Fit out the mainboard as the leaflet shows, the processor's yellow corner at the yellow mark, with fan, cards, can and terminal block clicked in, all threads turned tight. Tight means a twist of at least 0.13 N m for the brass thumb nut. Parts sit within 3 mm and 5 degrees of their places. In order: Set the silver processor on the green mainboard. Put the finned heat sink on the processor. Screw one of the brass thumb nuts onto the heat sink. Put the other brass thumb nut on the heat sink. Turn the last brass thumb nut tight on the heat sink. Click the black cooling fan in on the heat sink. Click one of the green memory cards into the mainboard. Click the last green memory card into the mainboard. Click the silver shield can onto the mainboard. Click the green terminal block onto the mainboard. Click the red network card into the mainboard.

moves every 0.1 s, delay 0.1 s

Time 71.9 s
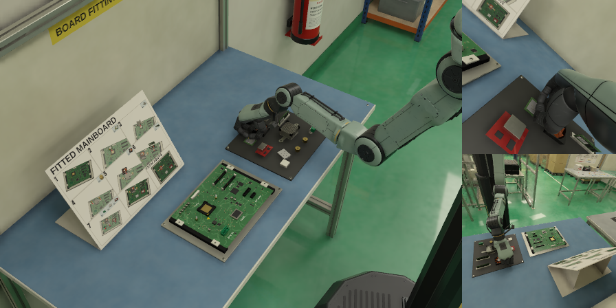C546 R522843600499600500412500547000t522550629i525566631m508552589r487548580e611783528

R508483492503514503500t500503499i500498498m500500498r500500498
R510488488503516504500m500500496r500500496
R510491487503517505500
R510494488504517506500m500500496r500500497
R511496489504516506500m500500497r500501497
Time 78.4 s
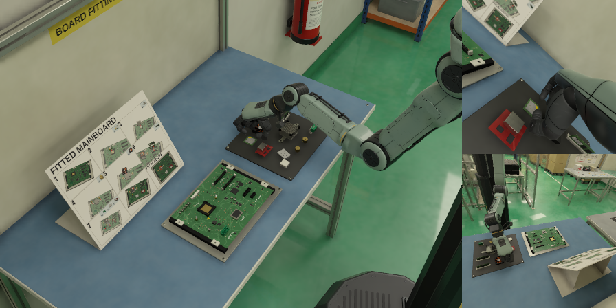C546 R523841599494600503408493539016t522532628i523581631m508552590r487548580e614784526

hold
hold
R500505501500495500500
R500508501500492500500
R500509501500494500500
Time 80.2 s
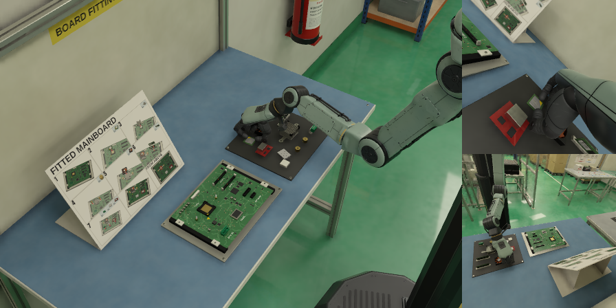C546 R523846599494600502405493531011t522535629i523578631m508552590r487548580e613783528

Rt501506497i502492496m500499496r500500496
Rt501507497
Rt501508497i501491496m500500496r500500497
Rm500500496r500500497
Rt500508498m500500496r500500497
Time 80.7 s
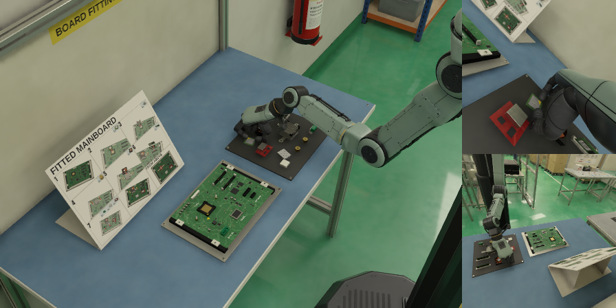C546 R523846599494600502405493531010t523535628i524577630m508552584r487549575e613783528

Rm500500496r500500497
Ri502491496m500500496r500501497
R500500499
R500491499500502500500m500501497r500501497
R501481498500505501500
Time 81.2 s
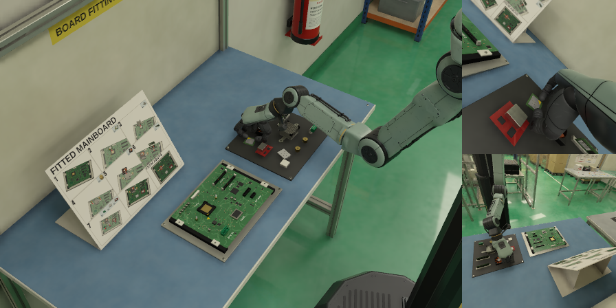C546 R523846599494600502405494531010t522535629i524576630m508552579r487549571e613784528

R505480494500510502500
R509486489500515502500t501509496m500501498r499501498
R511492487501518503500
R511495488502519503500
R511498488502518504500
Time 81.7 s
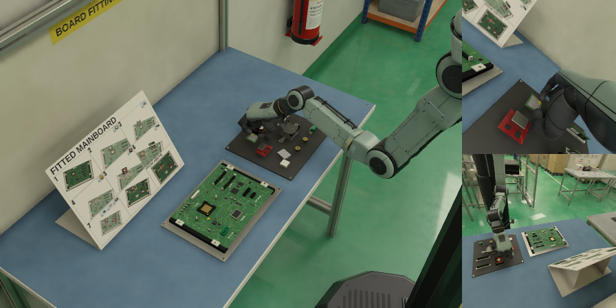C546 R527838595490599505417489554011t522535629i524576630m508554576r486551567e621788516

R510498488502518504500
R510499488502518505500
R509498489502517505500
R510499489501517505500
R509499489501518506500
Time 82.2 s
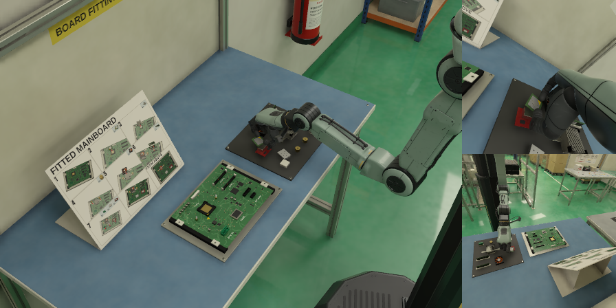C546 R532837589484598513441480578011t522535629i524576630m508554575r486551567e630791505

R509500489500518506500
R509500490499518505500
R509500490498518504500
R509501489497518503500
R509501490496518502500
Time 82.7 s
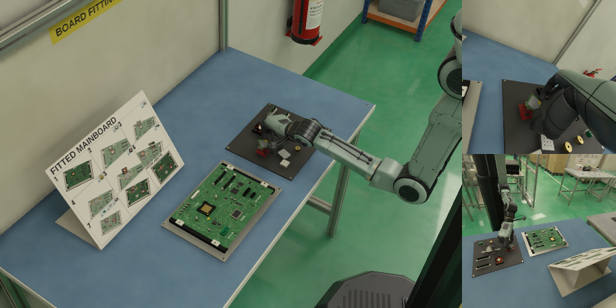C546 R538836583480596517473477594011t522535629i524576630m508554575r486551567e635792500

R508500490495518501500
R507499491494518499500
R507500491494518498500
R507501491494517497500
R507501490493517496500
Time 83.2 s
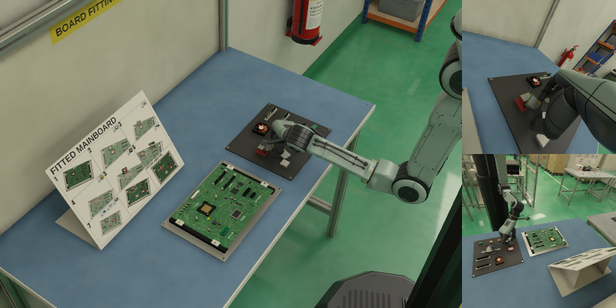C546 R542837578485598515507486599011t522535629i524576630m508554575r486551567e630791502

R507501490493517495500
R507501490494518495500
R507501490495518495500
R508502490495518494500
R508503489496518494500
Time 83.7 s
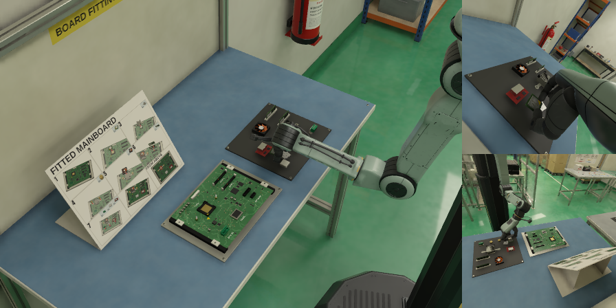C546 R547837572496599509538493592011t522535629i524576630m508554575r486551567e620790505

R509503488496518495500
R509504488497517496500
R509506489498516497500
R506509492499512498500
R503509496499507499500
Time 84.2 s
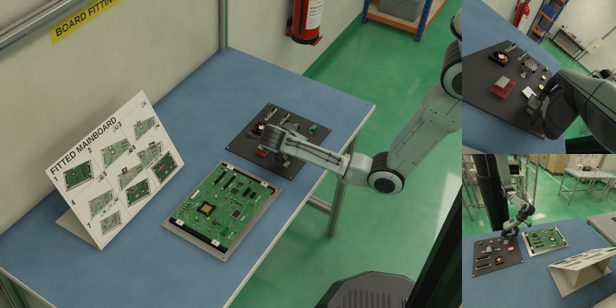C546 R553840566505600505566493575011t522535629i524576630m508554575r486551567e614788507

R501505498
R500502499499501500500
R500500500
hold
R500500500
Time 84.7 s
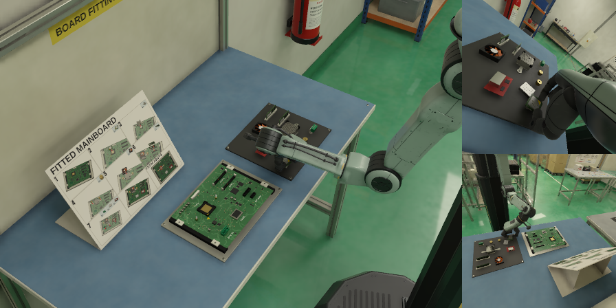C546 R553842566505600504568493573011t523535629i524576630m508554575r486551567e613788507

R501503500
R501505500i501492497r500501500
R501504500
R500503500
hold
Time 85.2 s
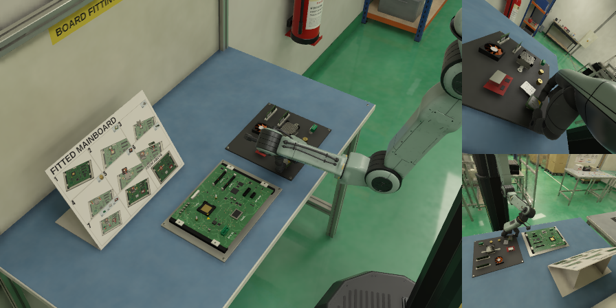C546 R553843566505600504568493573011t523535629i524576631m508554575r486552567e613788507

hold
hold
Rt500504498i500496498
Rt500499500i500499500
Ri500501500
Rt500499500
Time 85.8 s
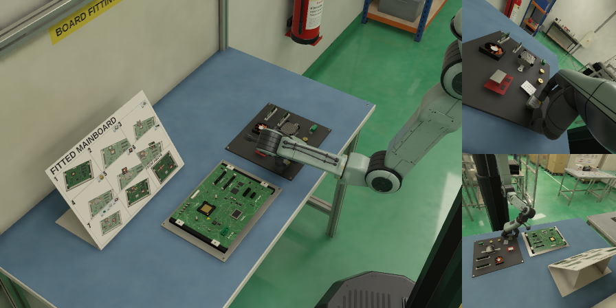C546 R553844566505600504568494573011t522535629i523576631m508554575r486552567e613788507

Rt500499500i500502500
Rt500498500i500503500m500500501r500499501
Rt500497500i500504500m500499502r500499502
Rt500498500
R500499500
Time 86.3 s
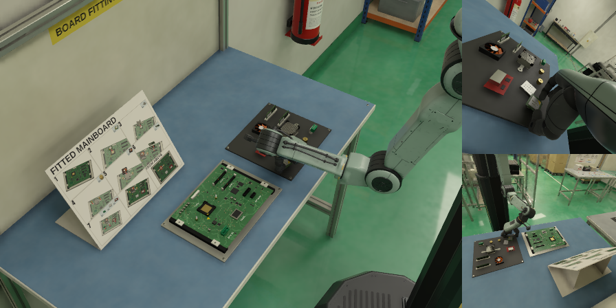C546 R553844566505600504568494573016t522532629i524581631m508553577r486551569e613788507

R500495500
R497491503499500502500t500501500m500500505r500499504
R492489509496500504500i500499499m500500507r501499506
R491491510496490504500m500500507r501499507
R495496506498472502500i499499500m500500507r500499506
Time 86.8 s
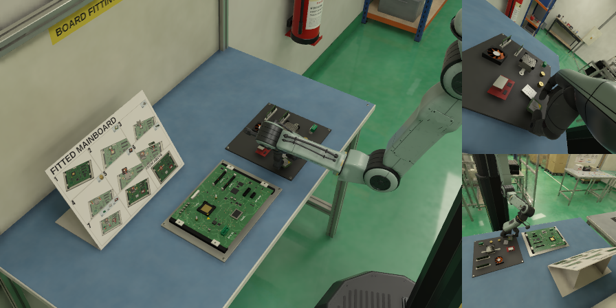C546 R550839568500600500564500577015t522532629i524580630m508553584r487549575e613788509

R500500501499460500500m500500505r500499504
R502500499500457500500r500499503
R501499499501459501500m500500502
R501500499501462501500
R500501500500464501500
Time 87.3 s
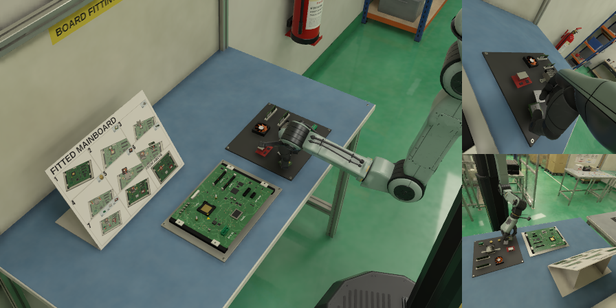C546 R550839568501600499495501600015t522533629i523580631m508552589r487548580e632792501

R500501500500466501500
R501500500501469501500
R501500499501471501500
R500500499500472501500
R501500500500473501500
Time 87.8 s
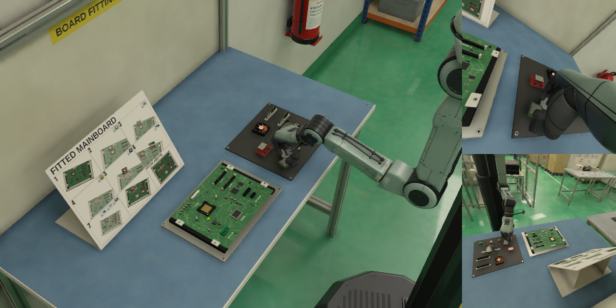C546 R550839568501600500440501580015t522533629i523580631m508552590r487548580e640792497

R500500501500473501500
R500500500500473501500
R500500500500473501500
R501500500499473500500
R500500500499472500500
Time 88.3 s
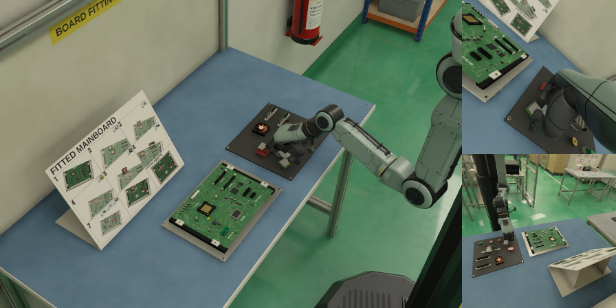C546 R550839568500600500408500540015t522533629i523580631m508552590r487548580e638792498

R500500500500470500500
R500500501500468500500
R500500501499465500500
R500500500499462499500
R500500500499460499500
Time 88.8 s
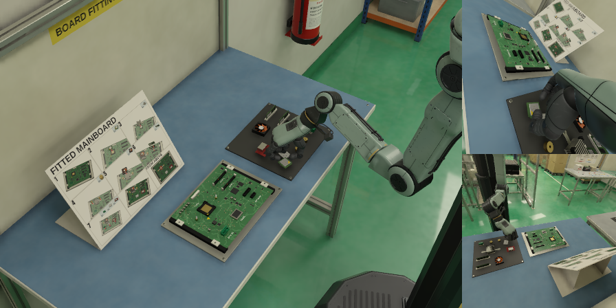C546 R550839568500600501403500477015t522533629i523580631m508552590r487548580e629790511

R500500500499458499500
R501501500498464501500
R501503501496481504500
R502504501495495504500
hold
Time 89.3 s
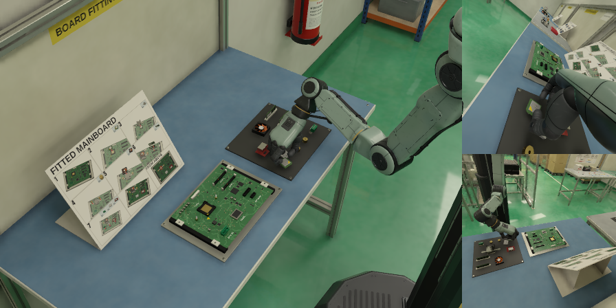C546 R550840569495600496425493434015t522533629i523580631m508552590r487548580e621787524

hold
hold
hold
R499504499500501500500
R498506499500502500500
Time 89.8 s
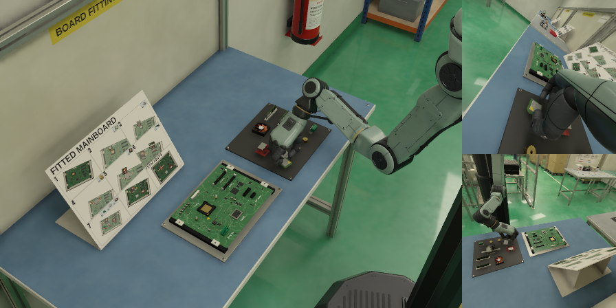C546 R550841569495600495424493435015t522533629i523580631m508552590r487548580e621787524

R499506499
R500506500
R500505500
R500503500
R500502500
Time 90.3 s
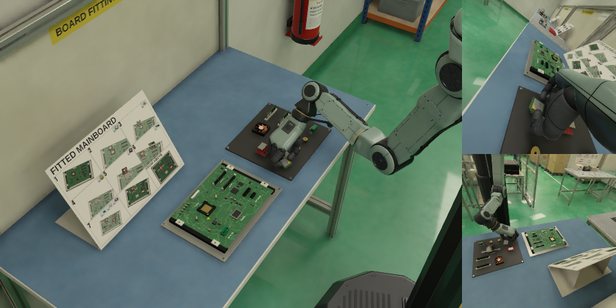C546 R550844568495600495424493436015t522533628i523580631m508552590r487548580e621787524

hold
Rt500499501
hold
Rt500501501i501498500
Rt500504501i501495500
Ri501495500
Ri500495500
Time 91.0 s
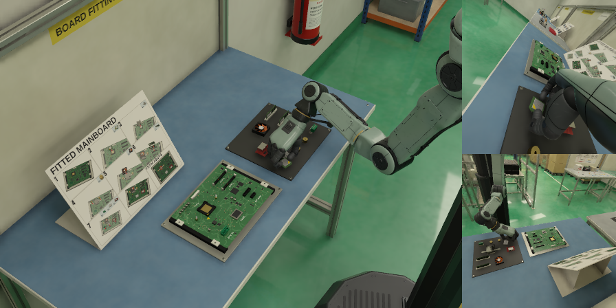C546 R550844568495600495424493436011t522535628i524577631m508552590r487548580e621787524

Rt500499500i500498499
Rt500503498i500495497m500500497r500501498
Rt501506497i502492496m500499496r500500496
Rt501508497i502491496
Rt501509497i502490496m500500496r500500496
Rm500500496r500500497
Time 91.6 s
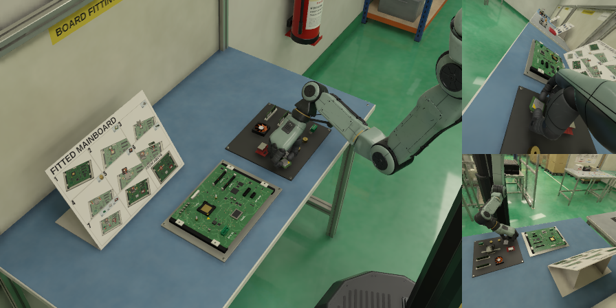C546 R550844568495600495424493436010t523535628i524577631m508552586r487548576e621787524

Rt500508497m500500496r500500497
Rm500500496r500501497
hold
Rm500500496r500501497
hold
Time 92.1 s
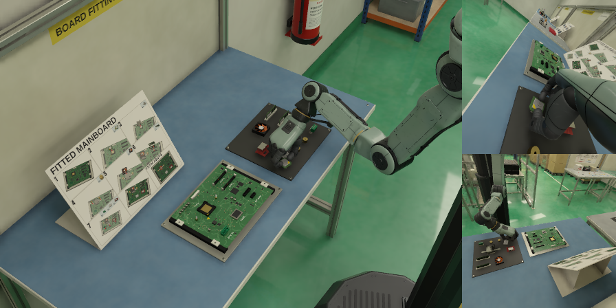C546 R550844568495600495424493436010t523535628i524577631m508552580r487549571e621787524

Rm500501497r500501497
hold
hold
R497491496501503501500m500501499r500501499
R492481492502506502500
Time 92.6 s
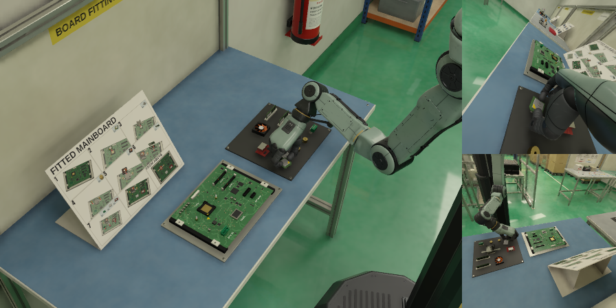C546 R550843568495600496423493436011t523535628i524576631m508553576r487551568e622787523

R484480486504510504500
R478484480506513507500
R476489477507513509500
R476492478506513511500
R476494479504514512500
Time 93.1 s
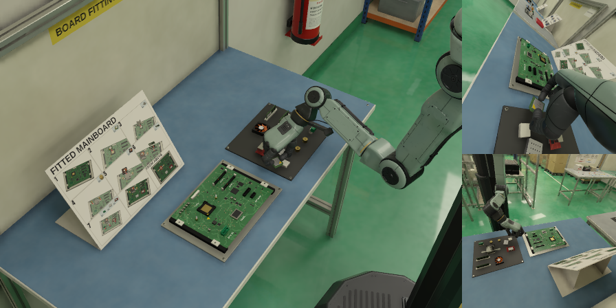C546 R539835559484598507413489453011t522535629i524576631m508554576r487551567e629791508

R476496478502515511500
R474497477498516509500
R472497477495517507500
R471497477494517506500
R471498478494517505500
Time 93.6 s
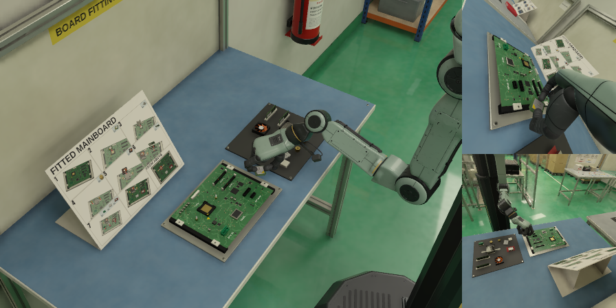C546 R524832548473595512405475481011t522535629i524576631m508554576r487551567e636792500

R472499478494516505500
R473499477493516505500
R473500478493516504500
R473500479494515503500
R474501480494514500500
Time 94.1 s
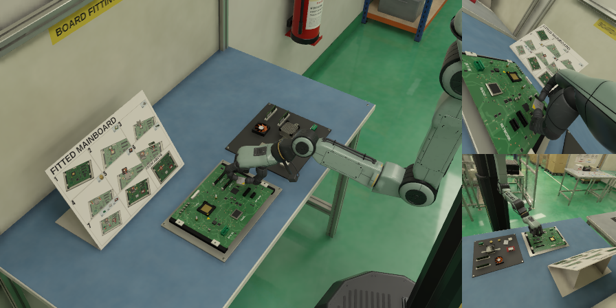C546 R509832535469595509406468514011t522535629i524576631m508554576r487551567e635792499

R474501480493513497500
R473501481494513493500
R472502481495513490500
R473502481495513489500
R474504481496512489500
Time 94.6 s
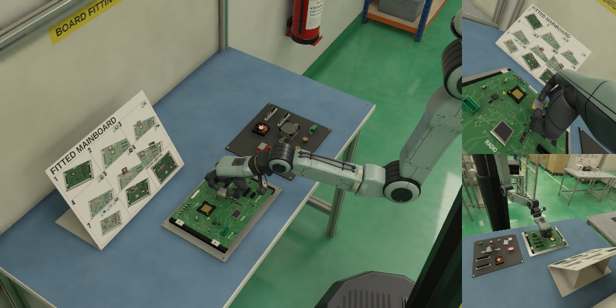C546 R495833525482598505410482541011t522535629i524576631m508554576r487551567e616789501

R477505483498510491500
R482505486499508495500
R489506491500505497500
R495508496500503499500
R498507498
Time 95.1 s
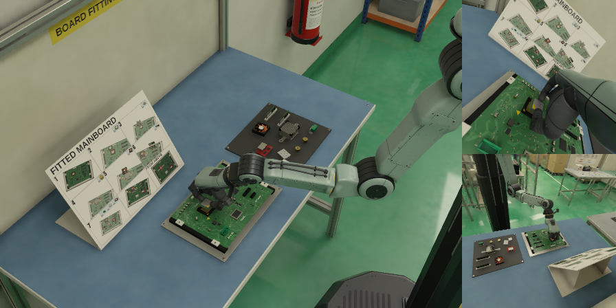C546 R486836517495600504417494555011t522535629i524576631m508554576r487551567e602785499

hold
hold
hold
R500503501498501500500
R500505501497502499500
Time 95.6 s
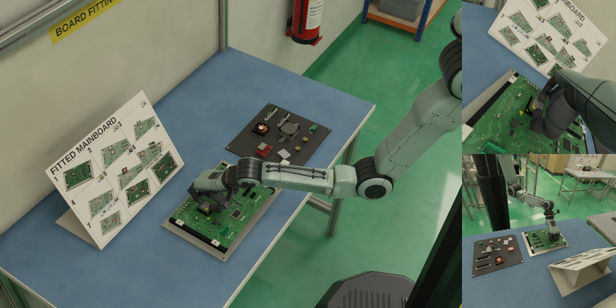C546 R486838517495600502417494556011t522535629i524576631m508554576r487551567e602785499

R500505501
R500504500499500500500
R501503500
R501503500
hold
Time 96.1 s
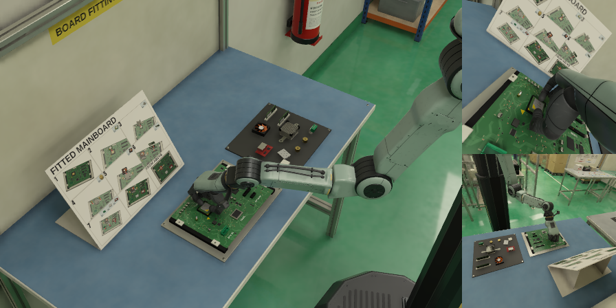C546 R486841517495600500418496557011t522535629i524576631m508554576r487551567e602785499

R500501500
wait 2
R500501500t501505498i501495498
Rt500499500i500499500
Ri500501500
hold
Rt500499500i500502500
Rt500498500i500503500
Rt500494501i499507500m500500501r500500501
Rt500493501i499507500m500499506r500498506
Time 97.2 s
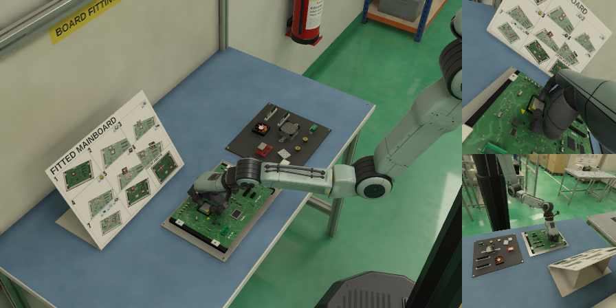C546 R486841517495600500418496557014t522533628i524578631m508554576r487551567e602785499

Ri499505500m500498509
Ri499500500m500498509r500499506
R501495500500500501500t500499500m500500507r500499506
R501485500500500502500t500502500m500501505r500499506
R502480502501500504500
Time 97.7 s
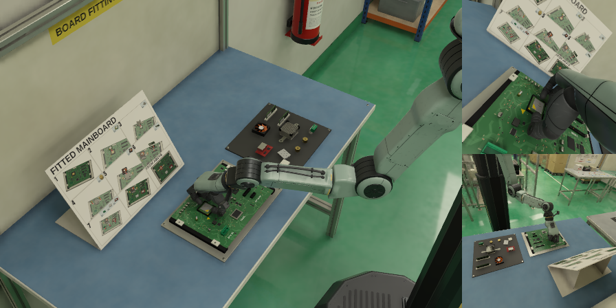C546 R486839517495600500418495557022t522527629i523583631m508552587r487549577e603785499

R503482504501500505500t500503500
R505488505501500505500m500500501
R505494506
R504498505500500502500
hold
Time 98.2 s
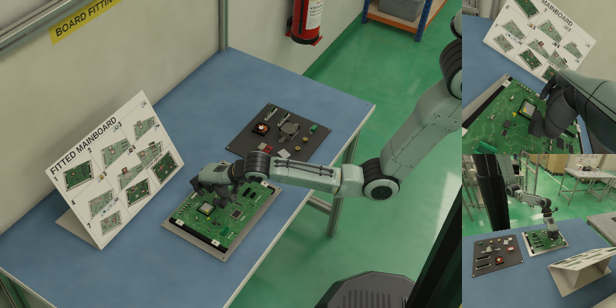C546 R488832520487599502418489557019t522530629i523583631m508553589r487548579e608787500

hold
R500499500
hold
Rt500499501i500501502m500500501
Rt500493510i500510512m499501514
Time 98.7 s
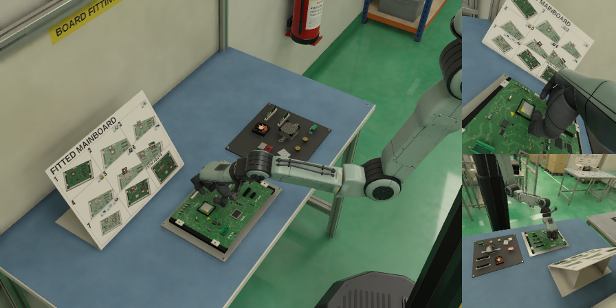C546 R488832520486599501418488557019t522530629i523583631m508553590r487548579e609787500

Rt501479518i502525519m498511537
Rt501466517i503536515m499545554
Rt499467508i506529505m501569543
Rt498479501i507515499m502551522
Rt497491499i505504499m502529502
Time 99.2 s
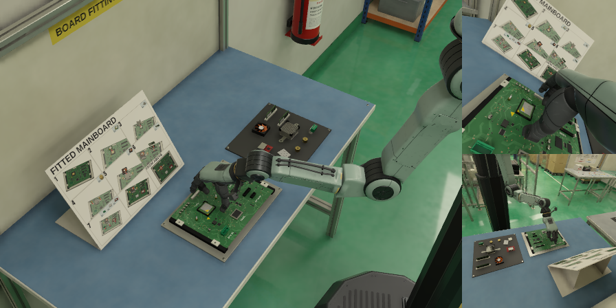C546 R488832520487599501418488557101t523494649i527622650m507606650r487548579e609787500

Rt498496499m501512500
hold
hold
hold
R507494508500500501500t499508501i500497500m500497499
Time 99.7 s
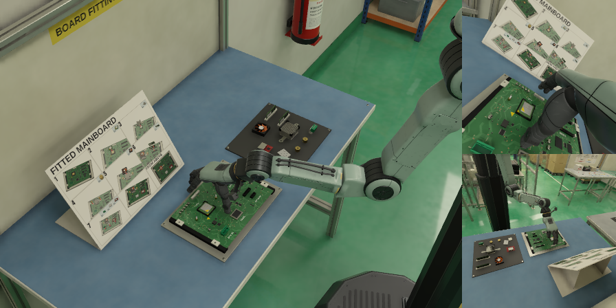C546 R488832520486599501418488557115t520488647i530625649m508625650r487548579e609787500

R515489518501500504500t499512501i500493500m500493499
R524489527503501508500t500513501i500491500m500490500
R531492535504501511500t500511500i500491500m500490500
R535494539505501511500t500511500i500490500m500489500
R536496540506501509500t500511500i500490500m500489500
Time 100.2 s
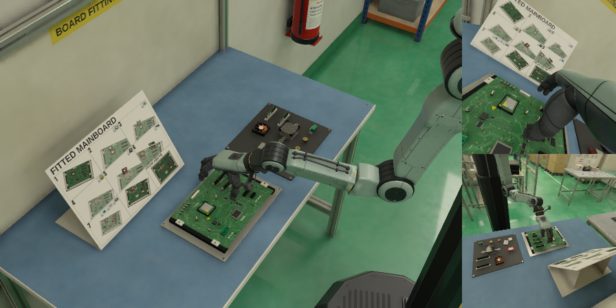C546 R499827533474596506421475556091t520504649i530613650m508613650r487548579e626791500

R535497541506501504500t500511500i500489500m500489500
R534498542504502500500t500506500i500489500m500489500
R533498542503502498500t500503500i500494500m500489500
R533499542504501498500t500503500i500495500m500495500
R533500542504501498500i500495500m500496500
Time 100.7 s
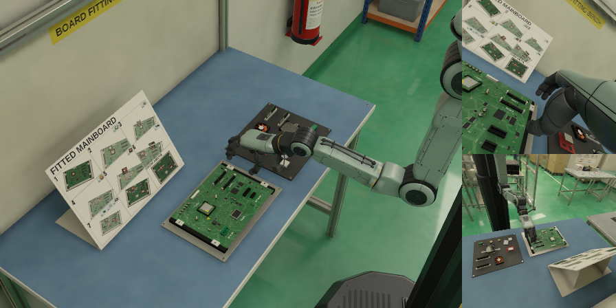C546 R517825556470594514423468555063t520515649i530599650m508596650r487548579e638792498

R533500542503502497500t500498500i501500500m499500500
R534500542503502497500t500503500i500498500m500497500
R534501542503502497500t500501500i500499500m500499500
R533502541501502495500t500503500
R531503541499501493500t500508499i500495500m500496499r500500498
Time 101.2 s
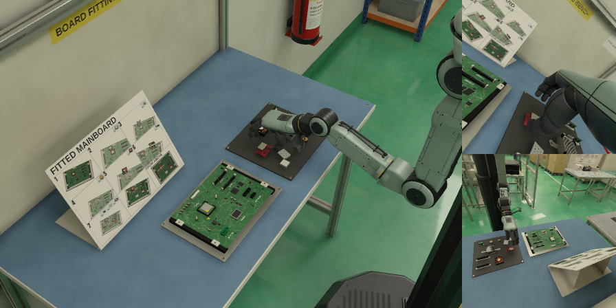C546 R538826582476595519423469556057t520518649i530595650m508593650r487548579e638792498

R528503540495501489500t500501500i500499500m500501500r500500501
R524503536491501486500t500499500r500500501
R521503532489501487500
R519504528490501489500
R516504522493501493500
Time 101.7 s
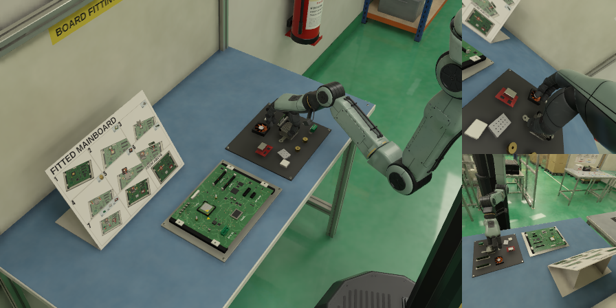C546 R552828600496600504420495559056t520519649i530594650m508594650r487548580e628790514

R512505516496501496500
R507506509
R503507504500500499500
R501505502
hold
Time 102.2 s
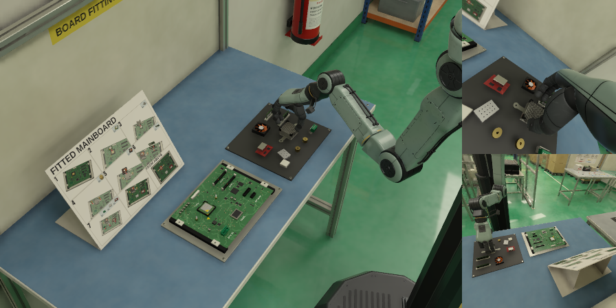C546 R556831605500600500420500560056t520519649i530594650m508594650r487548580e627789518

hold
hold
R502505501
R503510502
R502512501
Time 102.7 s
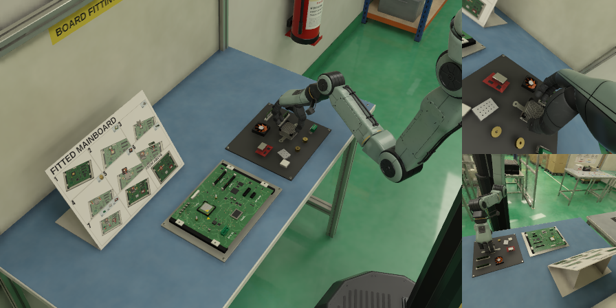C546 R557834606500600500420500560056t520519649i530594650m508594650r487548580e627789518

R501511500
R500509500
R500507500
hold
hold
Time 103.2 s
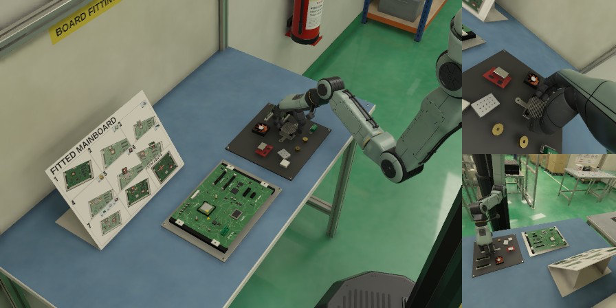C546 R557838606500600500420500560056t520519649i530594650m508594650r487548580e627789518

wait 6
Rm500500501
hold
hold
hold
R499501500t500502500i500499500m500497499
R499502500t500505500i500495500m500494499
hold
Rt500504500i500496500m500495500
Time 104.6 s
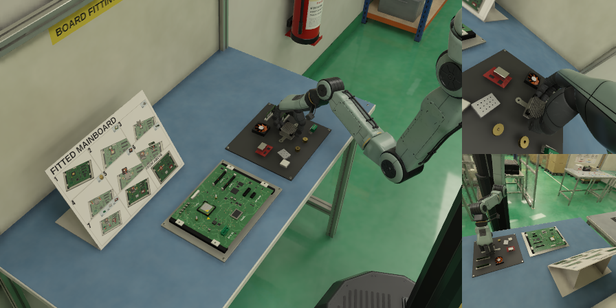C546 R556839606500600500420500560050t520521649i530591650m508590650r487548580e627789518

Rt500499500i500501500m499500500
Rt500507499i500497499m500498499r500500499
Rt501514498i500494499m499494498r500500496
Rt501520497i499491499m500491498
Rt501518497i499491499r500500496
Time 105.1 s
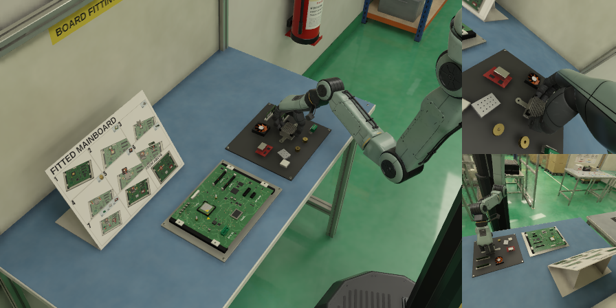C546 R556839606500600500420500560047t519524648i531590649m508589649r487549577e627789518

R500498500t501519497i499490499m499490498r500500497
R498489498r500500497
R495479493502500501500t502518496r500500497
R488476483507500505500t502519496r500501497
R482479473510500509500
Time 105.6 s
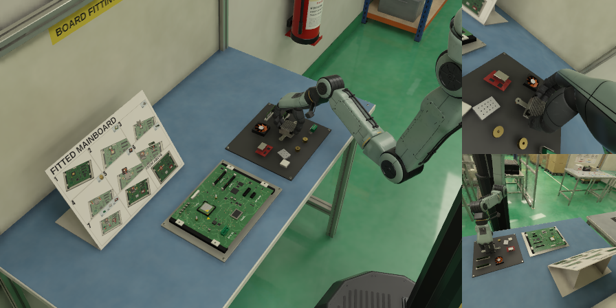C546 R555833604498600503420497560046t519524649i530589650m508588650r487549572e629790514

R479484468512499512500r500501497
R478488467511499513500
R475491464508499511500
R471492462504499508500r500501498
R469493460500498506500
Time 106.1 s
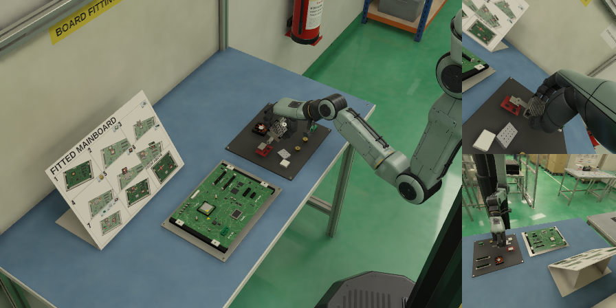C546 R541825586479595521423470556046t519524649i530589650m508588650r487550569e638792498

R468494460498498504500
R468495460497499503500
R468496460497499503500
R469496460497498502500
R469497460496498502500
